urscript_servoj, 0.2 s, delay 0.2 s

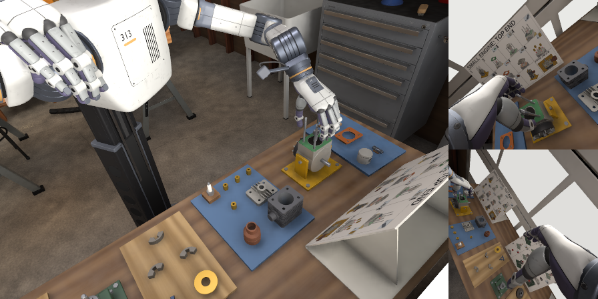R joints 51 117 2 129 -59 86 -145, 292 -344 495, 0 0 -100, 100 0 0, 96, tips 15 -12 123, 21 106 124, 4 106 125, -13 107 122, -28 104 102. L joints 63 33 -66 105 47 -71 36, 578 51 173, 4 -2 -100, -87 50 -4, 67, tips 15 -5 125, 21 -86 125, 4 -87 125, -12 -90 122, -27 -89 109. Torso joints 801. Base. Camera 659 -577 668, -37 65 -67, 91 41 -10
servoj([0.8864, 2.0451, 0.0295, 2.2482, -1.0348, 1.4976, -2.5349]) # right
rq_move(0) # right
set_thumb([0.015, -0.012, 0.123]) # right
set_index([0.021, 0.106, 0.124]) # right
set_middle([0.004, 0.106, 0.125]) # right
set_ring([-0.013, 0.107, 0.122]) # right
set_little([-0.028, 0.104, 0.102]) # right
servoj([1.0983, 0.5736, -1.1445, 1.8324, 0.8243, -1.2452, 0.6239]) # left
rq_move(78) # left
set_thumb([0.015, -0.005, 0.125]) # left
set_index([0.021, -0.086, 0.125]) # left
set_middle([0.004, -0.087, 0.125]) # left
set_ring([-0.012, -0.090, 0.122]) # left
set_little([-0.027, -0.089, 0.109]) # left
set_torso([0.801])
set_base([0.000, 0.000, 0.0000])

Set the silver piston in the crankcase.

servoj([0.8770, 2.0483, 0.0381, 2.2452, -1.0323, 1.4959, -2.5350]) # right
servoj([1.2227, 0.5794, -1.0947, 1.7476, 0.9861, -1.2887, 0.5203]) # left
rq_move(94) # left
set_thumb([0.015, -0.010, 0.125]) # left
set_index([0.021, -0.082, 0.125]) # left
set_middle([0.004, -0.084, 0.125]) # left
set_ring([-0.012, -0.086, 0.122]) # left
set_little([-0.027, -0.088, 0.110]) # left
set_torso([0.800])
set_base([0.000, 0.000, -0.0001])
